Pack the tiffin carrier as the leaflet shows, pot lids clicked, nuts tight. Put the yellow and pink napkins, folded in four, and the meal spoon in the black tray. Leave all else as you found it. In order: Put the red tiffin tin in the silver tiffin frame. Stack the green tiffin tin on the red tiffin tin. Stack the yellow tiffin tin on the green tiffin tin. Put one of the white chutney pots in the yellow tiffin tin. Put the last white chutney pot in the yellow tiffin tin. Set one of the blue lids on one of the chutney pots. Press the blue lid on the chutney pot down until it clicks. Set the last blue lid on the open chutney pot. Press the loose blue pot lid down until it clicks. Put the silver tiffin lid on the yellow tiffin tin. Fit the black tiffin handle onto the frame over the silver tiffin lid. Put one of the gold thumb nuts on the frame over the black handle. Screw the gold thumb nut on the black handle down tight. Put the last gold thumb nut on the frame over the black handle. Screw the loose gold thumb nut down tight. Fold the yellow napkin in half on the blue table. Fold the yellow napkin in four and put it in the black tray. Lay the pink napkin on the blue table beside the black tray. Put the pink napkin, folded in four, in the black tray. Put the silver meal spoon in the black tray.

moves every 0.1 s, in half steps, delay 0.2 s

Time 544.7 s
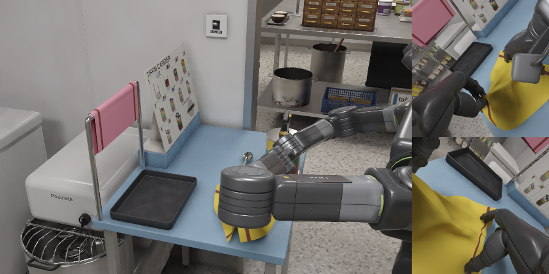C527 R533699541499600502406499533096t515489623i524605624m506605625r490540566l479539560e615653586 L524680501501600504578502438000t516456622i523443625m506446624r490457556l478458551e518608412

Rm500498500
hold
hold
Rm499498501
hold
hold
hold
hold
hold
Rm500498500
hold
hold
hold
Rm500499501
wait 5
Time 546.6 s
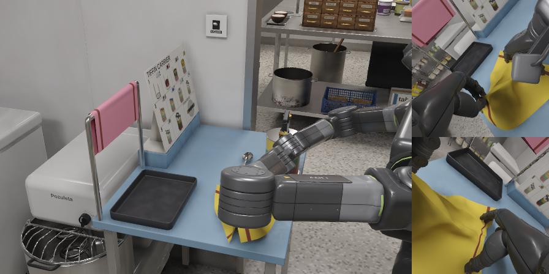C527 R533699541499600502406499533096t515489623i524605624m506605625r490540566l479539560e615653586 L524680501501600504578502438000t516456622i523443625m506446624r490457556l478458551e518608412

hold
hold
hold
hold
hold
hold
hold
Rm500499500
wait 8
Rm501499500
hold
hold
hold
Rm500499501
R502498499t500501501i500499501m500498501
R502496499
R502494499t500502501i500498501m500496501
R502490499
R502486499t500503501i500497501m500496500
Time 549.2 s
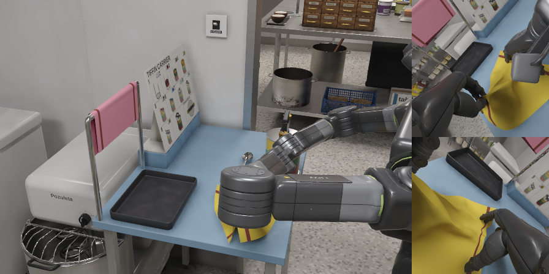C527 R533699541500600502406499533096t515490624i524604625m507604626r490540566l479539560e615653586 L524680501501600504578502438000t516456622i523443625m506446624r490457556l478458551e518608412

R501486502t500507502i500497501m499500500r500500499
R501486502t500501500i500499500m500501499r499500500
R503486500t500503500i500498500m500497500r499500500
R502488499t500502499r500500501
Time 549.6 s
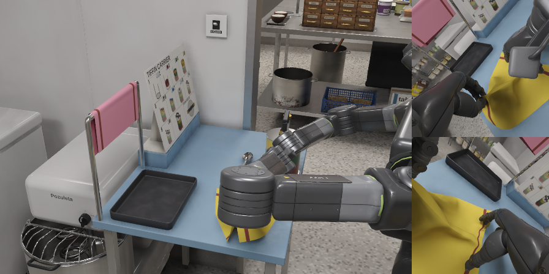C527 R533697542500600502406499533091t515495625i524601626m506602626r490540566l479539560e615651587 L524680501501600504578502438000t516456622i523443625m506446624r490457556l478458551e518608412

R502488499t500504500i500501499m500495500
R502486499t500504500i500498499m500496500
R502486499t500504500i500497498m500496500
R500488500t500504500i500505499m500496500
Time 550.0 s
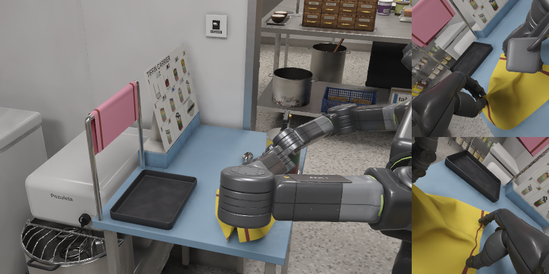C527 R533694541500600502406499533082t515498625i523594628m506596626r490540567l479539560e614650587 L524680501501600504578502438000t516456622i523443625m506446624r490457556l478458551e518608412

R502490499t500504500i501511497m500496500
R502490499t500504500m500496500
Ri500499500m500499500r500500499
R503494500t500501500i500501500m500499500
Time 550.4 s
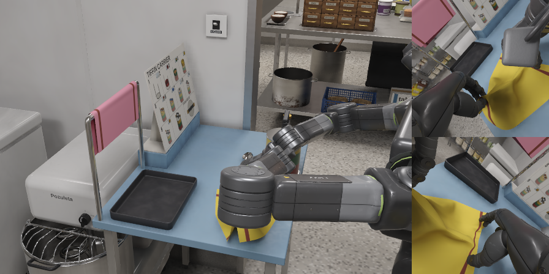C527 R533693541500600502406499533079t515503625i524601626m506592626r490540567l479539560e614649587 L524680501501600504578502438000t516456622i523443625m506446624r490457556l478458551e518608412

Ri500497499m500498500
Ri500495499
Ri500492499
Rt500504500i500502500m500498500
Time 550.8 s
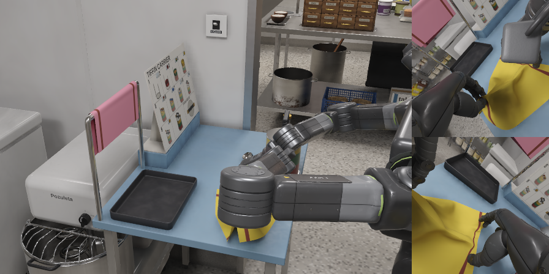C527 R533692541500600502406499533074t515504625i524596626m506590626r490540566l479539560e614649587 L524680501501600504578502438000t516456622i523443625m506446624r490457556l478458551e518608412

Rt500501500i500501500
R500500497t500501500i500497500
R501500494500498500500t500502500m500498500
R500502490t500499500i500496500m500500499
R502502489498496501500t500505500i500502500m500497499l500500499
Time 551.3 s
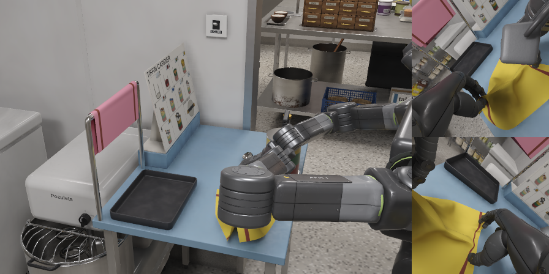C527 R533692541500600502406499533068t515506625i524591626m506587626r490540566l479539560e614649587 L524680501501600504578502438000t516456622i523443625m506446624r490457556l478458551e518608412

R501502487498496501500t500501500i500501500m500498500l501500500
R500502490t500504500i500495500m500495501l500500501
R499504488498496501500t500504500i500490500m500495501l500500501
R502504489i500491500m500495500
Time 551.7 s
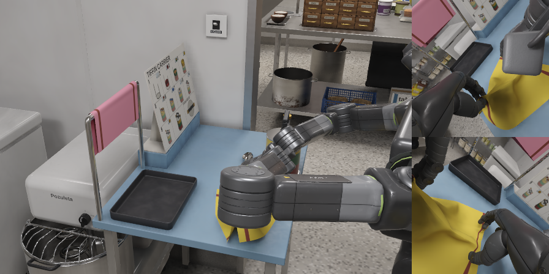C527 R533693539500600501405499531064t515509625i524590626m506584625r490540566l479539559e613650586 L524680501501600504578502438000t516456622i523443625m506446624r490457556l478458551e518608412

R502504489t500504500i500492500m500496500
R501504492501498502500t500503500i500496500
R501508494i500499499m500497499l500500499
R500510497t500510499i500496499m500495499r500501498l500500498
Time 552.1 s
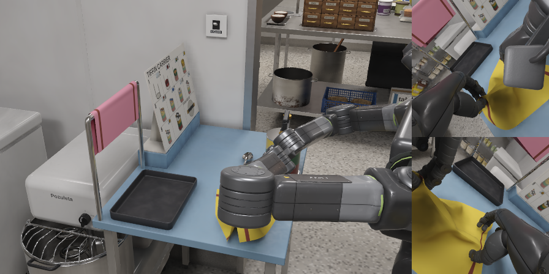C527 R533694537499600501404499529051t515513625i523579626m506579626r490540566l479539560e613651586 L524680501501600504578502438000t516456622i523443625m506446624r490457556l478458551e518608412

R502512499t500501500i500499500m500499500r500500501l501500500
R502512499m500502500r500500501l500500501
R503512500l500500501
R503510500
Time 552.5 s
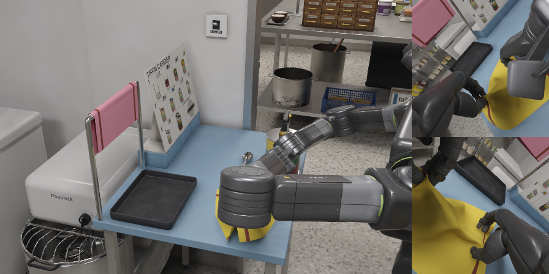C527 R532697536499600501404499529045t515517624i524578626m506577625r490540566l479539560e613652585 L524680501501600504578502438000t516456622i523443625m506446624r490457556l478458551e518608412

R503508500
R502504499
hold
hold
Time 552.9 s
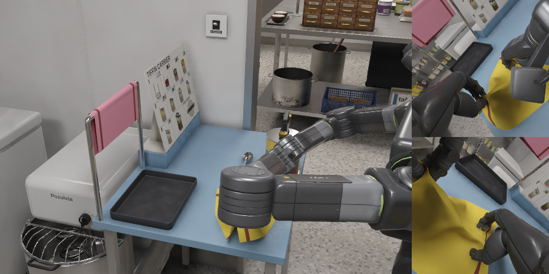C527 R533699536499600501404499528048t515515624i524578626m506579625r490540566l478539560e613653585 L524680501501600504578502438000t516456622i523443625m506446624r490457556l478458551e518608412

hold
R504504499t501502500i500499500
R506504498t501510499i500495499m500496499r500500499l500500499
R509504499500500503500t502519497i499491499m500492499r500500497l501500497e509512499
Rt502523495i499489498m500490498
R507502500t502519495i499490498m500491498r500500497l501501497
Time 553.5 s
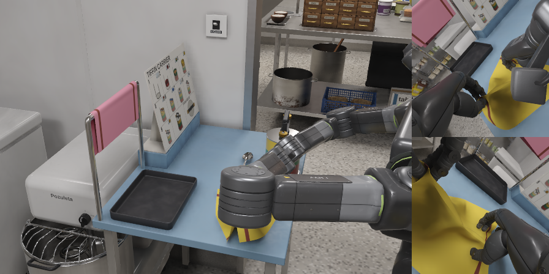C527 R533699536498600500404498528037t515522624i523573625m506575624r490540565l479539559e614654585 L524680501501600504578502438000t516456622i523443625m506446624r490457556l478458551e518608412

R506500498t501512497i500491498m500492498r500500497l501501497
R508500497501500502500i500494499m500494499r500500497
R508498497t500504500i500495500m500495500r500500497l500500498
R508498497m500496500r500500497l500500498
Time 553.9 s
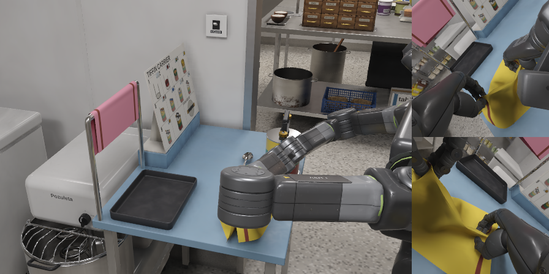C527 R534700536498600501404497528006t517542619i523562623m506564622r490540561l479540555e615655585 L524680501501600504578502438000t516456622i523443625m506446624r490457556l478458551e518608412

R507498500501500502500i500497500l500500498
R507498500t499499502m500498501r500501498l500501498
Rt499496502i500500501m500500501
Rt499494503m500501502r500501499l500501499
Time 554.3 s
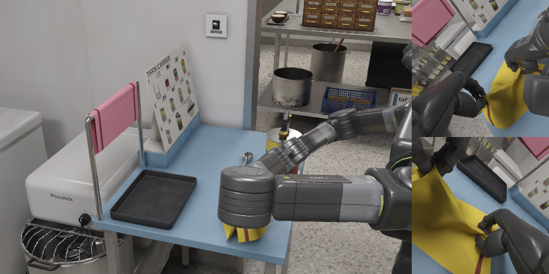C527 R535700535497600501404496528001t517543620i523558623m506560622r490540558l479540553e616655585 L524680501501600504578502438000t516456622i523443625m506446624r490457556l478458551e518608412

Ri501501501r499501499
Rt499496502i501502501r499501500l500500501
Rt499496502r500501502l500500502
Rr500500503l500499503
Rr500500503
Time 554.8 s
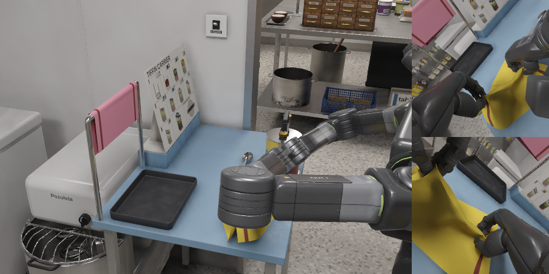C527 R535699535497600501404496528006t516539622i523559624m506561624r490541557l478541552e616655586 L524680501501600504578502438000t516456622i523443625m506446624r490457556l478458551e518608412

Rt500496501r500499503l501499502
R504502499i500500501l501499502
Rt500498500i500499500m500499500r500499502
Rt500504499i499496499m500497499
Rt501511497i499493498m500494498r500501498l500501498
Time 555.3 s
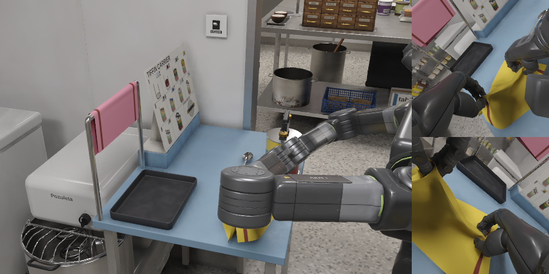C527 R535699535496600501404496528008t516538623i523560625m506561624r490541562l479539556e616655586 L524680501501600504578502438000t516456622i523443625m506446624r490457556l478458551e518608412

Rt501512496m500494498r500500497
Ri500495499r500500497
Rt501509497m499495499r500501497l500501498
Rr500501497l500501498
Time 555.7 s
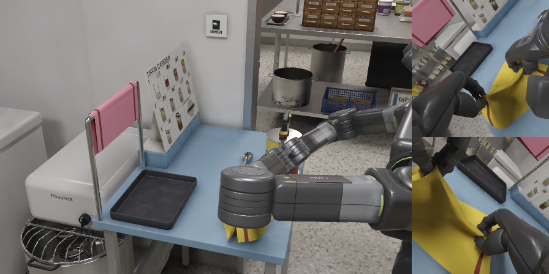C527 R535699535497600501404496528000t516542622i523556624m506558623r490541560l479540554e616655586 L524680501501600504578502438000t516456622i523443625m506446624r490457556l478458551e518608412

Rt501510496i499495498l500501498
Rt501511496i499494498m500495498r500501498l500501498
hold
hold
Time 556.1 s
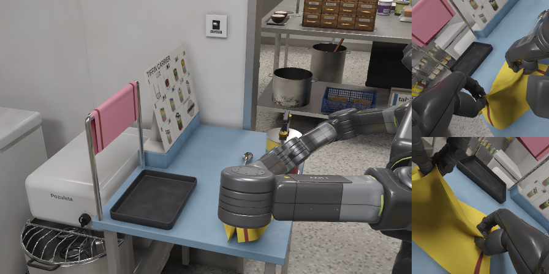C527 R535699535496600501404496528000t516542622i524555624m506557624r490542556l478542551e616655586 L524680501501600504578502438000t516456622i523443625m506446624r490457556l478458551e518608412

Rm500494498r499501499
R502498499 L503496500
R503494500500498500500 L503494500500502500500
R503490500 L502490499500504500500
R502482503i498493498 L502488499500506500500
R503480500500498500500 L503488498500506500500
R503478500t501512496 L503488498500506500500
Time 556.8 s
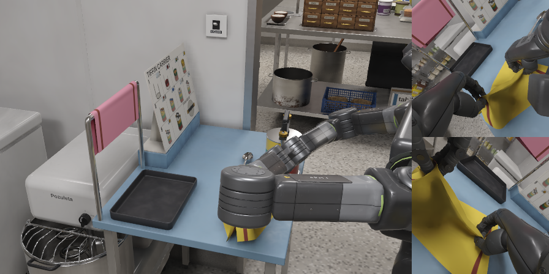C527 R536698536497600501404496528000t516542623i524556625m506556624r490543556l478542551e616654586 L524679501501600504577502436000t516456622i523443625m506446624r490457556l478458551e518607411

R502478503500496500500 L502486499500506500500
R502476503t501513495m500494497 L502486499500506500500
R502476503i499492497 L502486499500506500500
R502474503500498500500 L503488498500506500500
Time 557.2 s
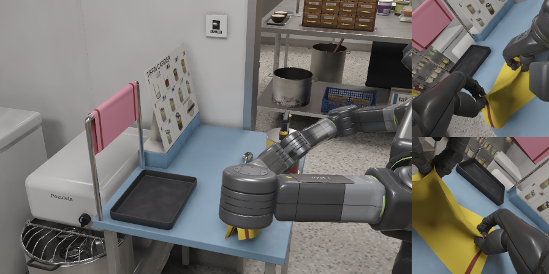C527 R536694536497600501403496526000t516542623i523556625m506556624r490543556l478542551e616651587 L524676501501600504574502433000t516456622i523443625m506446624r490457556l478458551e518606409

R503470505500496500500 L503488498
R503468505499496498500 L502486499500504500500
R503466505499496498500 L502486499500506500500
R503464505500496500500 L502486499500506500500
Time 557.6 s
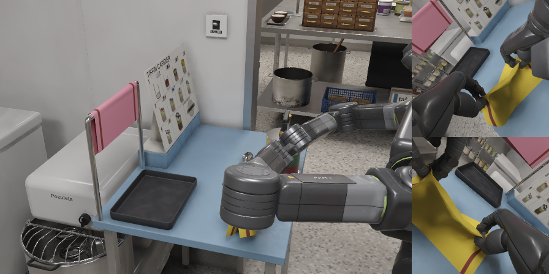C527 R536689537497600501403496524000t516542623i523555625m507556624r490543556l478542551e616648589 L524674500502600504572502431000t516456622i523443625m506446624r490457556l478458551e519605407

R503462505500496500500 L503486498500506500500
R503462505500494500500 L504486499501506502500
R503462505 L502488499501506502500
R503464505499496498500 L502488499500506500500
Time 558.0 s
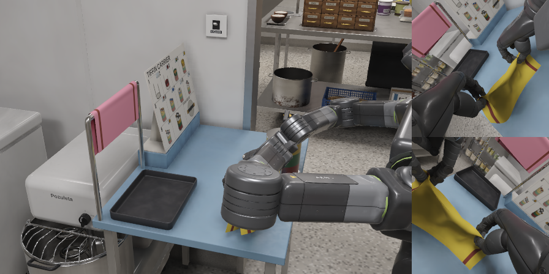C527 R536681538497600501402497521000t516542623i523555625m507556624r490543556l478542551e616644591 L524671500502600504569502427000t516456622i523443625m506446624r490457556l478458551e520604406

R503462505499496498500 L502486499500506500500
R503462505500496500500 L502486499500506500500
R503464505500496500500 L503488498500506500500
R503468505500496500500 L503490498500506500500
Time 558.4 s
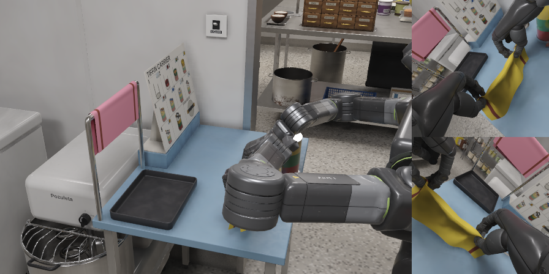C527 R537674539498600500402498518000t516542623i523555625m507556624r490543556l478542551e616640592 L524669500501600504565503424000t516456622i523443625m506446624r490457556l478458551e520602404

R503474505 L502490499
R502480503500498500500 L502492499500502500500
R503488500 Le502492503
hold
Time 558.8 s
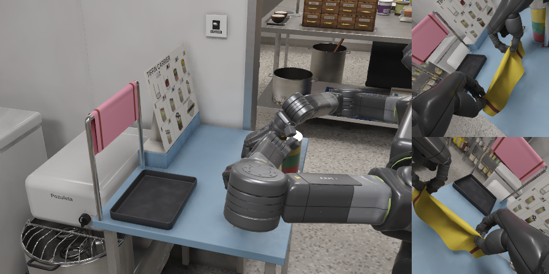C527 R537668540498600500401498515000t516542623i523555625m507556624r490543556l478542551e616637593 L524667500502600504563502422000t516456622i523443625m506446624r490457556l478458551e521602403

R503496500
hold
hold
hold
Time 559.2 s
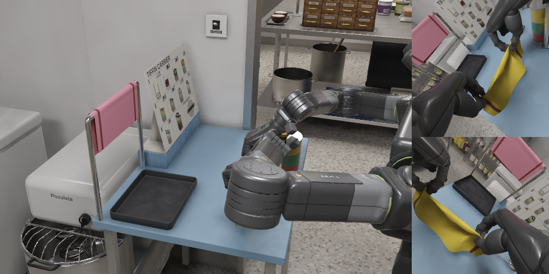C527 R537667540498600500401498515000t516542623i523555625m507556624r490543556l478542551e616636593 L524667500502600504563502422000t516456622i523443625m506446624r490457556l478458551e521601403

R502498499
hold
hold
hold
